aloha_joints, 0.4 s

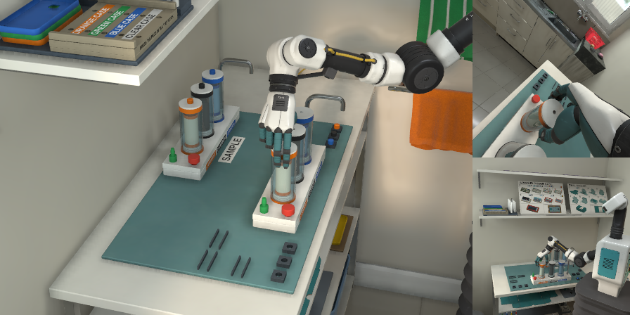R joints 43 13 68 42 -91 -56, 596 -250 984, 0 -1 -100, 55 83 0, 61, tips 15 9 125, 24 85 126, 7 85 125, -10 40 66, -22 39 59. Torso joints 456. Base. Camera 1284 1123 1889, -33 -79 -51, -92 39 -1
[0.746, 0.225, 1.182, 0.727, -1.588, -0.969, 0.63, 0.015, 0.009, 0.125, 0.024, 0.085, 0.126, 0.007, 0.085, 0.125, -0.010, 0.040, 0.066, -0.022, 0.039, 0.059, 0.456, 0.000, 0.000, 0.000]

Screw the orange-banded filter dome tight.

[0.992, 0.212, 0.744, 0.767, -1.721, -1.485, 0.63, 0.015, 0.009, 0.125, 0.024, 0.084, 0.126, 0.007, 0.085, 0.125, -0.010, 0.040, 0.066, -0.021, 0.039, 0.059, 0.456, 0.000, 0.000, 0.000]
